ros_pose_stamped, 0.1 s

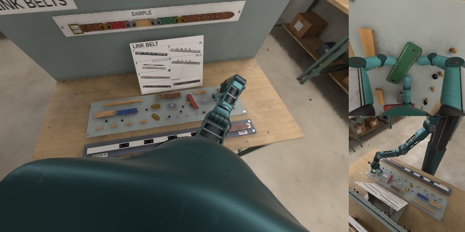R 663 -112 1, 1 0 -100, -100 -8 -1, 50, tips 0 -34 138, 29 17 138, -29 17 138. Base. Head 19 62. Camera 89 21 713, 44 15 -89, 33 -95 0
pose: {position: {x: 0.6626, y: -0.1125, z: 0.0006}, orientation: {x: -0.735, y: 0.678, z: -0.003, w: 0.003}}
gripper: {position: 0.0505}
thumb: {thumb_x: 0.0000, thumb_y: -0.0338, thumb_z: 0.1383}
index: {index_x: 0.0289, index_y: 0.0167, index_z: 0.1382}
middle: {middle_x: -0.0290, middle_y: 0.0167, middle_z: 0.1383}
base: {forward: 0.0000, left: 0.0000, turn_left: 0.000}
head: {pan: 0.332, tilt: 1.089}

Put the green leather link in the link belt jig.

pose: {position: {x: 0.6602, y: -0.1119, z: -0.0044}, orientation: {x: -0.735, y: 0.678, z: 0.000, w: -0.001}}
gripper: {position: 0.0433}
thumb: {thumb_x: 0.0000, thumb_y: -0.0308, thumb_z: 0.1361}
index: {index_x: 0.0249, index_y: 0.0147, index_z: 0.1362}
middle: {middle_x: -0.0250, middle_y: 0.0147, middle_z: 0.1363}
base: {forward: 0.0001, left: 0.0000, turn_left: 0.000}
head: {pan: 0.329, tilt: 1.089}
